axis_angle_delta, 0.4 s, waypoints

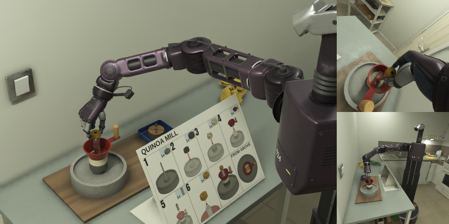R 539 -437 197, -1 -1 -100, 81 59 -1, 16, tips 13 19 104, 13 58 105, 6 37 60, -8 34 54, -18 32 49. Base. Camera 577 884 1175, -16 -81 -57, -98 19 1

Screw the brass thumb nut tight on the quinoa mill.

position: -0.1 0.0 0.0; rotation: 0.00 0.00 -1.00 37.0; gripper: 0.1; thumb: 0.1 1.2 -0.3; index: 0.2 -1.1 -0.3; middle: 0.0 0.0 -0.4; ring: 0.0 0.0 -0.3; little: 0.1 0.0 -0.3
base: 0.0 0.0 0.0
